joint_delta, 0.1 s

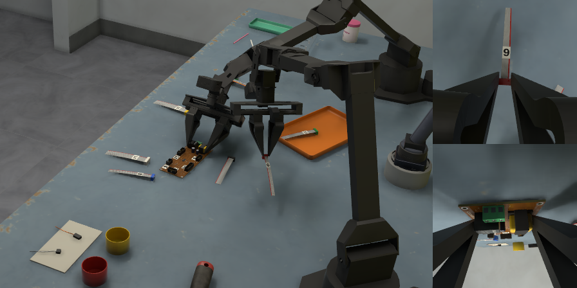R joints 47 55 55 47 35 -64, 475 91 18, 14 75 -64, -98 19 1, 46. L joints 54 27 81 -4 95 -8, 305 158 88, -17 35 -92, 89 46 1, 11. Camera 107 1370 857, 21 -82 -53, -95 -29 8

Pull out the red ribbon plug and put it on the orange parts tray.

R500500500500500500490 L496509486558506644490
